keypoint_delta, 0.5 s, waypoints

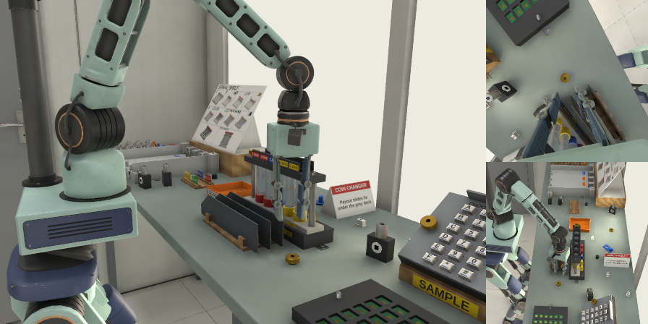R 101 271 776, 0 100 0, -98 0 -20, 36. Base. Camera 383, 0 21 98, 100 0 0

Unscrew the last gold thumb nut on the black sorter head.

R485423565488501455510501546 B500500500
